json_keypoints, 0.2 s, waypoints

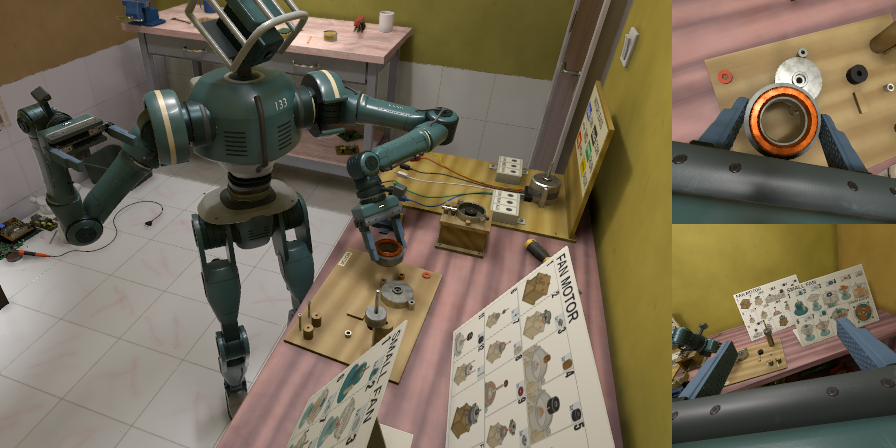R 282 -351 380, 85 53 -7, 53 -85 -2, 110. L 461 195 100, 55 8 -83, 17 -98 1, 76. Base. Camera 1212 -329 804, -73 37 -57, 44 90 3
{"right": {"points": [180.8, -414.8, 388.7, 247.9, -296.2, 381.5, 316.7, -406.5, 379.2]}, "left": {"points": [395.7, 184.7, 200.0, 469.5, 147.6, 100.5, 452.8, 242.2, 99.2]}, "base": [0.0, 0.0, 0.000]}

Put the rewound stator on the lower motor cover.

{"right": {"points": [180.7, -415.3, 388.5, 247.9, -296.7, 381.3, 316.6, -407.0, 378.9]}, "left": {"points": [388.6, 229.2, 213.2, 464.6, 199.6, 113.8, 441.4, 289.1, 112.4]}}
